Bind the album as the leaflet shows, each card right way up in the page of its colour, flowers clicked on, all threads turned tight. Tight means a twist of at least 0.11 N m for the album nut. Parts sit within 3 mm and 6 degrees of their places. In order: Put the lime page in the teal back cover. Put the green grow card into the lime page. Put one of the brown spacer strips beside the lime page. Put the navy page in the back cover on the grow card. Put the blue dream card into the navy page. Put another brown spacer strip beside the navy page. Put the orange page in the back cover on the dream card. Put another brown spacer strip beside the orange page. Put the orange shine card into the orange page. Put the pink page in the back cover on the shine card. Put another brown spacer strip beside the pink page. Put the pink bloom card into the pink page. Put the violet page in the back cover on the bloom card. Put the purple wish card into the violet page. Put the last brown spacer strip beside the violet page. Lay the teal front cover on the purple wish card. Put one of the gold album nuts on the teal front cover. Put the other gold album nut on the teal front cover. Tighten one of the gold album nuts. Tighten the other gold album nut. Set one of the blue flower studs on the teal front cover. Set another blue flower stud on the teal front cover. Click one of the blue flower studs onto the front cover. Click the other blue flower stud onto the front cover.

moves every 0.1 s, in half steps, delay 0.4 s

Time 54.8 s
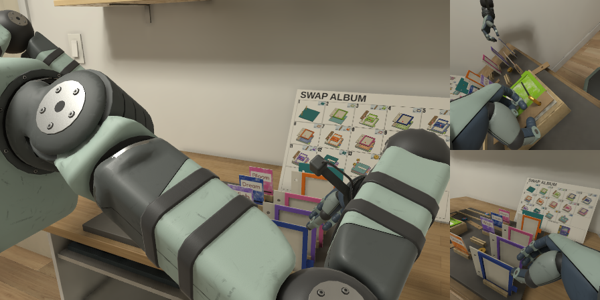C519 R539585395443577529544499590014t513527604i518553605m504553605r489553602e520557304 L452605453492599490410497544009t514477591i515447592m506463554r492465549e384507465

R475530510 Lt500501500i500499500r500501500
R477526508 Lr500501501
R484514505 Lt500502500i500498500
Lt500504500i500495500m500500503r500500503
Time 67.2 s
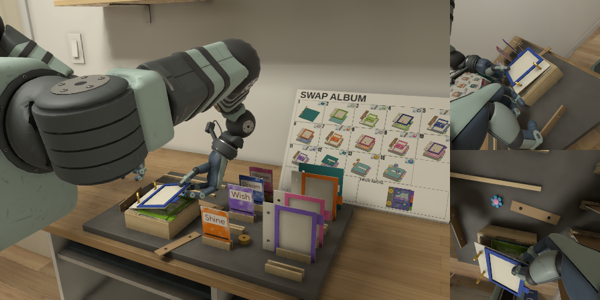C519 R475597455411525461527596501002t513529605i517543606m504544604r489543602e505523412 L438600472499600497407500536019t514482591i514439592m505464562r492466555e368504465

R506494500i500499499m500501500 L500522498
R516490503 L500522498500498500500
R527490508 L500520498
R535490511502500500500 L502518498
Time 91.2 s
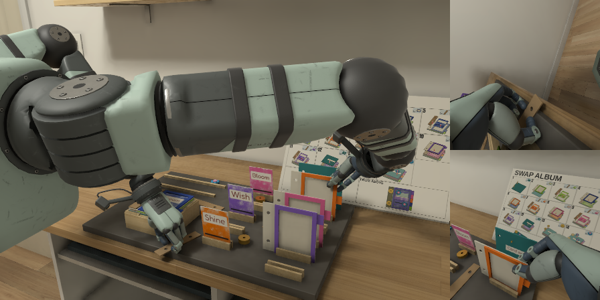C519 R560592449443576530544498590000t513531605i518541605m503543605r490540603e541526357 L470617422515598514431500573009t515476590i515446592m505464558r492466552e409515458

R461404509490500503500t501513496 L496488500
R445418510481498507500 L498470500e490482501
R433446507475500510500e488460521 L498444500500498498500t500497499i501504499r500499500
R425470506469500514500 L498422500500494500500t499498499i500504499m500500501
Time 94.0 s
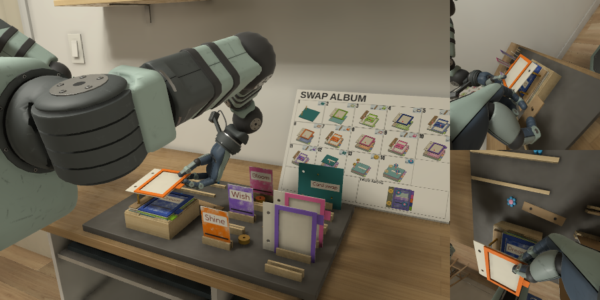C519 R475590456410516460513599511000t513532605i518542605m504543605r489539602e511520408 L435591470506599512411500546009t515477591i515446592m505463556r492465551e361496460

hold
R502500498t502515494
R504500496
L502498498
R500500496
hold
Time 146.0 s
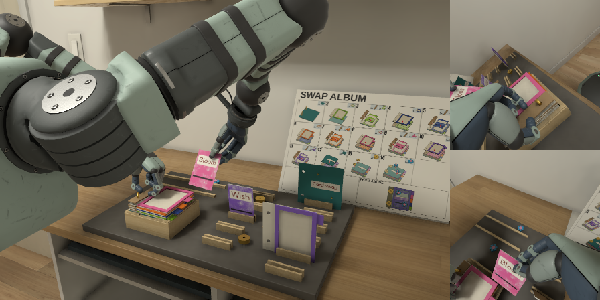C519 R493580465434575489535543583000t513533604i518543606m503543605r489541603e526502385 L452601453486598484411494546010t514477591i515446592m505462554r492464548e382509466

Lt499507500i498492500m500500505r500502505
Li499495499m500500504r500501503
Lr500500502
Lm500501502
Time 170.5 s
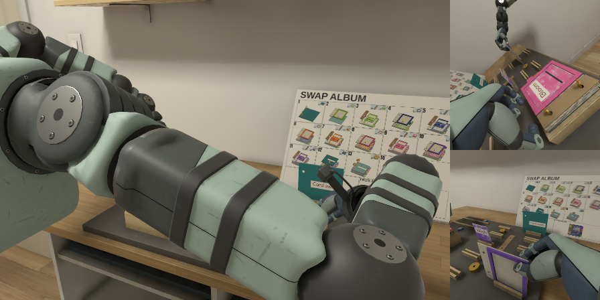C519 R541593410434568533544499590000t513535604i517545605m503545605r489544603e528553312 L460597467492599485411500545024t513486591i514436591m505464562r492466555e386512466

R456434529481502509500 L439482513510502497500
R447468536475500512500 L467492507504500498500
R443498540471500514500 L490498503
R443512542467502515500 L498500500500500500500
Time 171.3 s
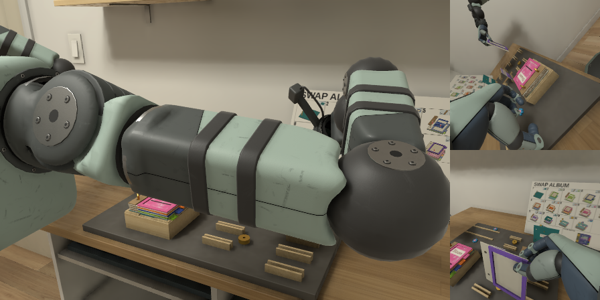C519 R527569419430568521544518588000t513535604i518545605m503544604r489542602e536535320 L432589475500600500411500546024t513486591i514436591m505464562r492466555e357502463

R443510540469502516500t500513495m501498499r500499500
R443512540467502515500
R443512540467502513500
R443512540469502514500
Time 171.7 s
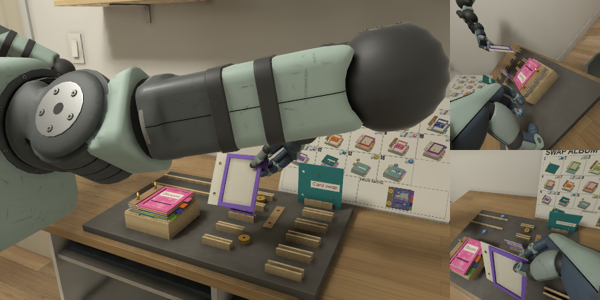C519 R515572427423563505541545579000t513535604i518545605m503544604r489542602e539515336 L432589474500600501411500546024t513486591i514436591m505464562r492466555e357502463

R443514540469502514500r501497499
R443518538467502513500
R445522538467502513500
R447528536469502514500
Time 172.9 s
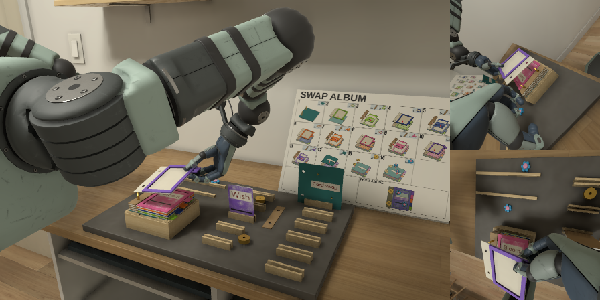C519 R478585453407524473519596522000t513535604i518545605m504544605r490542602e522514396 L431590475500600501411500546024t513486591i514436591m505464562r492466555e357502462

hold
hold
hold
R502500496i499492497m500498500
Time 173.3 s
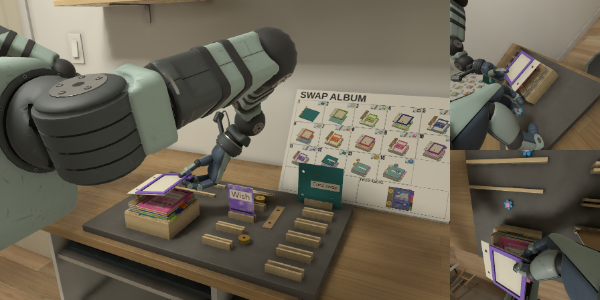C519 R475590455406517472514598512000t513535604i518545605m504544605r490542602e518519401 L431590475500600501411500546024t513486591i514436591m505464562r492466555e357502462

R504500496 L502498498
hold
hold
hold
R498506496500500504500
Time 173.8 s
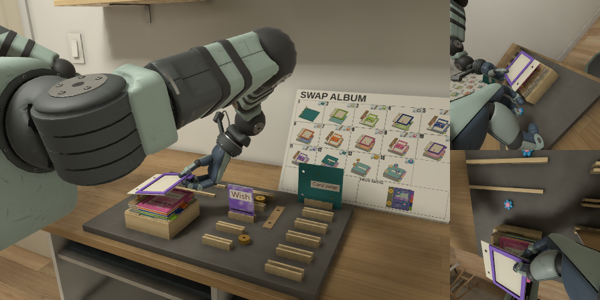C519 R475590455406517471514598512000t513535604i518545605m504544605r490542602e519519401 L431590475501600501411500546024t513486591i514436591m505464562r492466555e357502462

R498512496502500506500
R500512496502500506500
R500510496
R498508496
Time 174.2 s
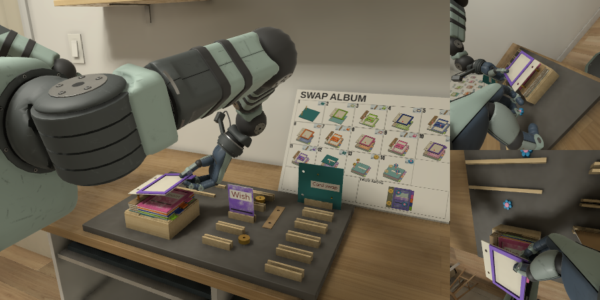C519 R475590455406517471514598512000t513535604i518546605m504544605r490542602e519519401 L432590475501600501411500546024t513486591i514436591m505464562r492466555e357502463

hold
R498502498
R500502502
R502504500
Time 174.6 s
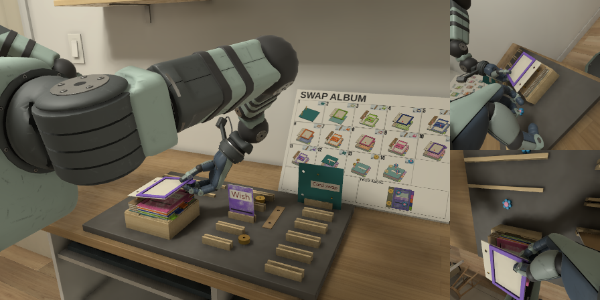C519 R475593455405514471510599513000t513535604i518545605m504544605r490542602e519522402 L432590475500600501411500546024t513486591i514436591m505464562r492466555e357502463

R502502496500500498500
R500496496497500490500
R496492496493500483500
R494488498493500481500
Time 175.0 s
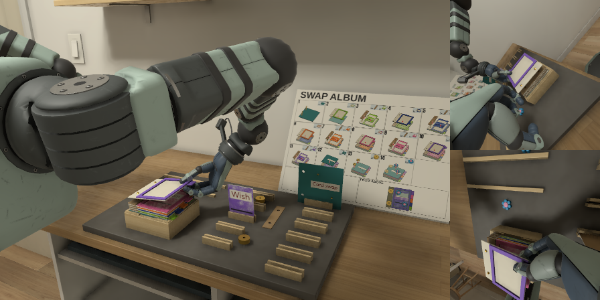C519 R475593455405514471510599513000t513535604i518545605m504544605r490542602e519522402 L432589475501600501411500546024t513486591i514436591m505464562r492466555e357502463

R496488498493500483500
R496492498497500490500
hold
hold
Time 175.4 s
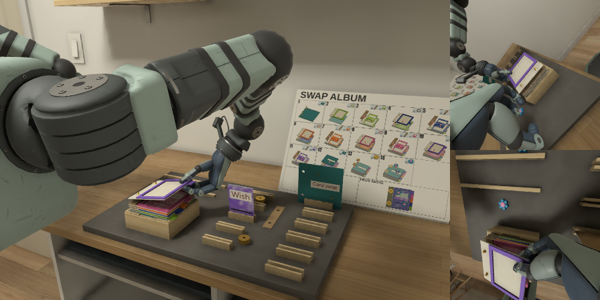C519 R475593455407521471519598509000t513535604i518545605m504544605r490542602e517520403 L432590475500600501411500546024t513486591i514436591m505464562r492466555e357502463

R500498498500500500500
R500498498
Rt500509497i499494498
Rt500503499i500498499m500499500r500499500
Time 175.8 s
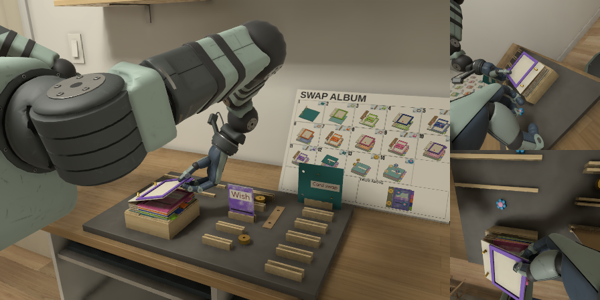C519 R475592455408526471525597507000t513535604i518545605m504544605r490542602e515516404 L432590475501600501411500546024t513486591i514436591m505464562r492466555e357502463

Rt500499500i501500500m500501500r500501500
Ri500501500
Ri500501500m500501500r500501500
Rt500499500i500501500m500502500r500502500
Rt500497500i500503500m500503500r500503500
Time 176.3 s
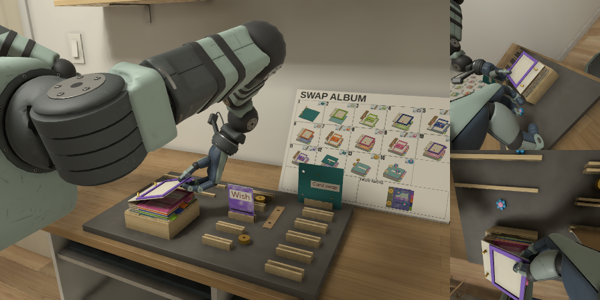C519 R475592455408526471525597507000t513534604i517546605m504544605r490542602e515516404 L432590475501600501411500546024t513486591i514436591m505464562r492466555e357502463

Rt499494500i500506500m500507500r500508500
Rr500508500
Rm500504500
hold
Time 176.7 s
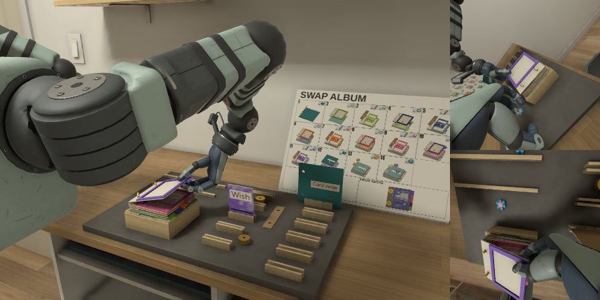C519 R475592455408526471525597507001t513533605i518547606m504546606r490543603e515516404 L432590475501600501411500546024t513486591i514436591m505464562r492466555e357502463

Rt500499500
Ri500499500
R506494498
R514490501
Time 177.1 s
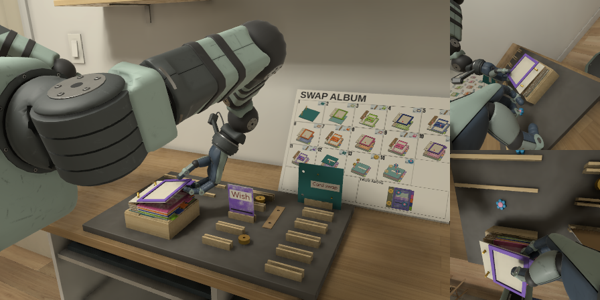C519 R475592455408526471525597507013t513527605i518553606m504552606r490551603e515516404 L432590475501600501411500546024t513486591i514436591m505464562r492466555e357502463

R526492506
R533492509
R538478507504498496500
R538464503513498493500
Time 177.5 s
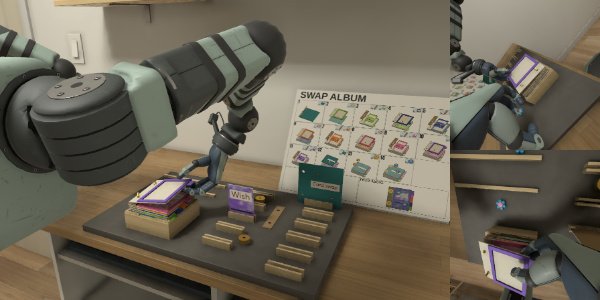C519 R475592455408526471525597507013t513527605i518553606m504553606r490552603e515516404 L432590475501600501411500546024t513486591i514436591m505464562r492466555e357502463

R535470495521496490500
R531484488525492486500
R529490486529490482500
R527490488529492482500
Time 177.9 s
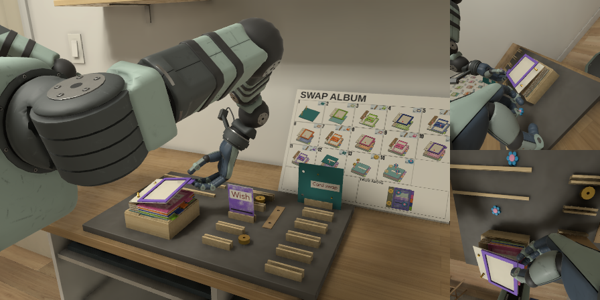C519 R482589457409527470526596508013t513527605i518553606m504553606r490552603e514514405 L432590475500600501411500546024t513486591i514436591m505464562r492466555e357502463

R527490488529492484500
R527492486529492484500
R527490486529492482500
R527490486529492482500e523488458
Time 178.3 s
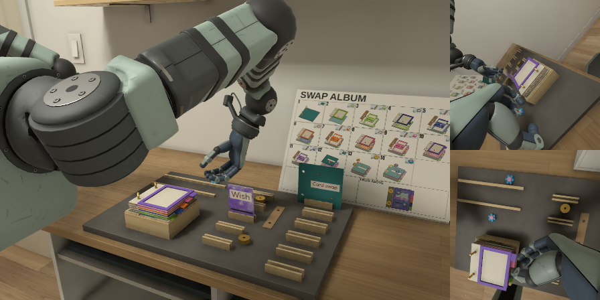C519 R490585456414542472535590527013t513527605i518552606m504553605r490552603e518507397 L432589475501600501411500546024t513486591i514436591m505464562r492466555e357502463

R527492486529492482500
R527492486529492484500
R527490486529492484500
R525492486529492482500
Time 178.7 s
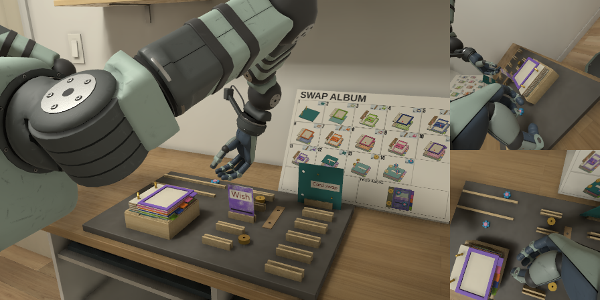C519 R496584454422558479544576548013t513527605i518552606m504553605r490552603e523501388 L432590475500600501411500546024t513486591i514436591m505464562r492466555e357502463

R525494486529492482500
R525498488529492484500
R525504488529492484500
R523510488529492482500
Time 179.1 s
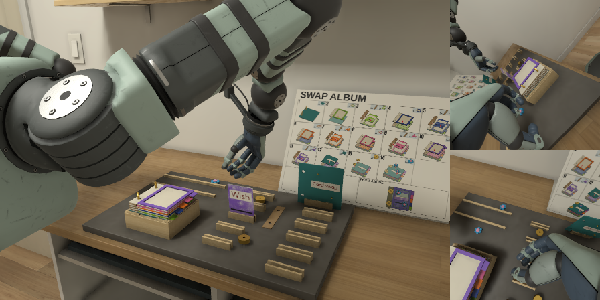C519 R503582451431572489549557566013t513527605i518552606m504553605r490552603e529499377 L432590475500600501411500546024t513486591i514436591m505464562r492466555e357502463

R523512488529492482500
R521514488529492484500 L498500498
R515514489527492484500
R507516492525492486500
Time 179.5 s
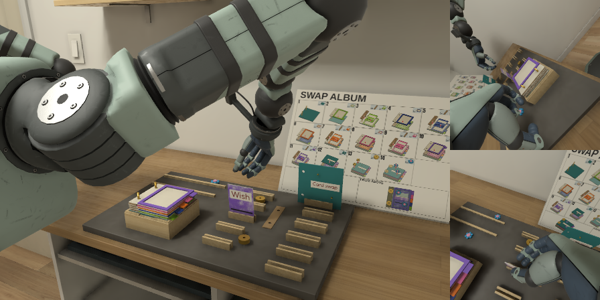C519 R509583449442581502550534580013t513527605i518552606m504553605r490552603e533500366 L432589475500600501411500546024t513486591i514436591m505464562r492466555e357502463

R498514496521494488500
R496512500517496491500
R496506500510498495500
hold
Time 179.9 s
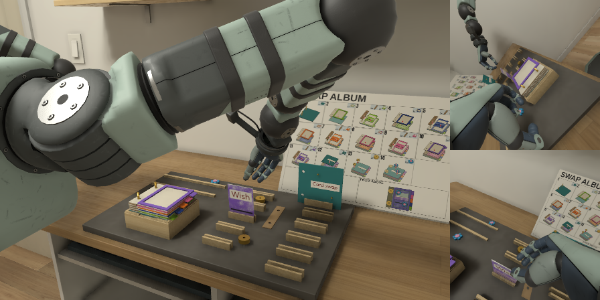C519 R514586448452586518548509588013t513527605i518552606m504553605r490552603e537506357 L432590475500600501411500546024t513486591i514436591m505464562r492466555e357502463

hold
hold
hold
hold
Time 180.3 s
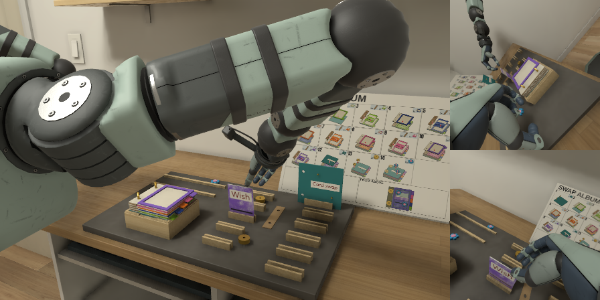C519 R514589448458586527545494589013t513527605i518552606m504553605r490552603e539511354 L432590475500600501411500546024t513486591i514436591m505464562r492466555e357502463

R496498500
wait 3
R492510497504500498500
R488522499506500496500
R486528503
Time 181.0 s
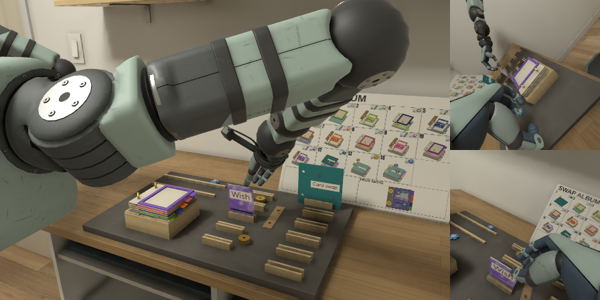C519 R514589448458586527545494589013t513527605i518552606m504553605r490552603e539511354 L432590475500600501411500546024t513486591i514436591m505464562r492466555e357502463

R485526507
R490516503
R494504500
hold
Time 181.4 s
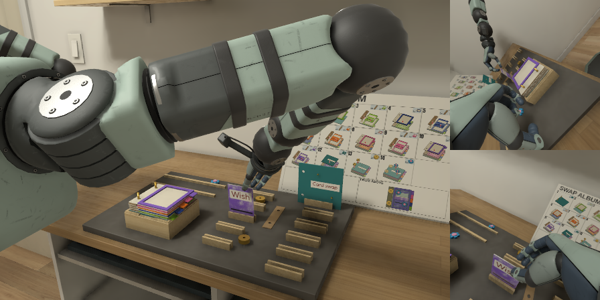C519 R512592448459586529544491589013t513527605i518552606m504553605r490552603e539513355 L432590474500600501411500546024t513486591i514436591m505464562r492466555e357502463

hold
hold
hold
Rt500504500i500495500m500496500r500496500
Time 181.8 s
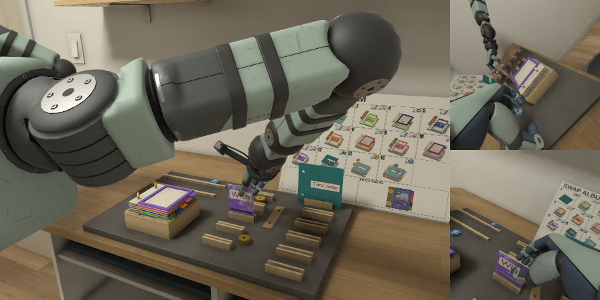C519 R511595449459586529544491589013t513527605i518552606m504553605r490552603e539514359 L432590475500600501411500546024t513486591i514436591m505464562r492466555e357502463

Rt500505500i500494500m500495500r500494500
Rt500505500i500494500m500494500r500494500
Rt500505500i500493500m500494500r500494499
Rt500505500m500494500r500495499
Rt500505500
Rt500505498i499497498m500499499
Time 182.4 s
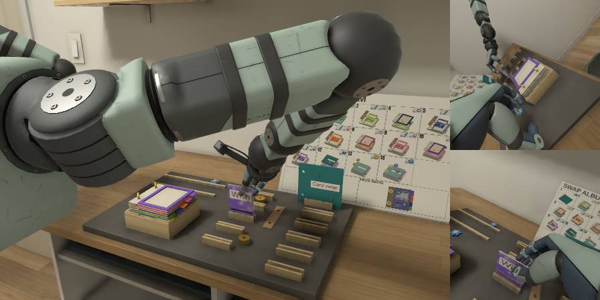C519 R511595449459586529544491589007t513529605i518549606m504550606r490549603e539514359 L432590475500600501411500546024t513486591i514436591m505464562r492466555e357502463

Rt501510496i499495498m500499498
Rt501514494i499493497m500498498
Rt501513495m500497498
R498484500i499491497m500496498r501497499
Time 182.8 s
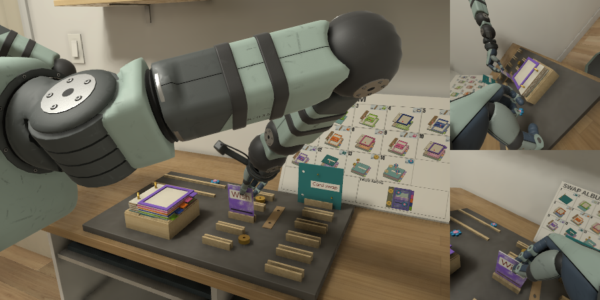C519 R511595449459586529544491589000t513532605i518544606m504544606r489544602e539514359 L432590475500600501411500546024t513486591i514436591m505464562r492466555e357502463

R496460500e499486486
R486438505498498500500 L498498498
R469424512494498502500r500498499
R459430515487498507500
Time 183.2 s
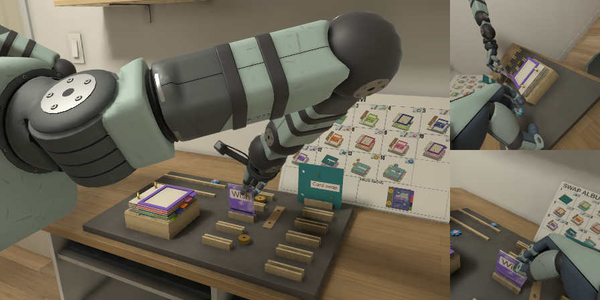C519 R511595449459586529544491589000t513534604i518544606m504544605r489544602e539514359 L432590475500600501411500546024t513486591i514436591m505464562r492466555e357502463

R457454511477498514500
R459474507471498518500
R459486507471498518500
R459496507471498518500
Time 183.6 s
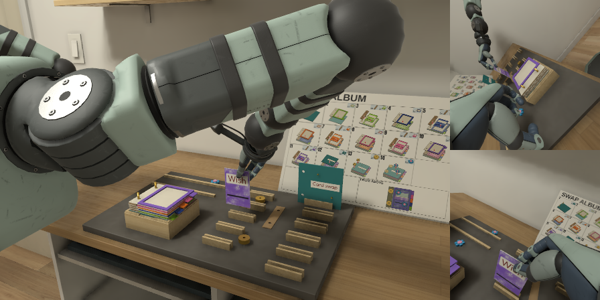C519 R508583450458586527544493590000t513534604i517544606m503543605r490542602e538508357 L432589474500600501411500546024t513486591i514436591m505464562r492466555e357502463

R458506505470498520500
R455512507470498520500
R455516507471498518500
R457516507471498518500
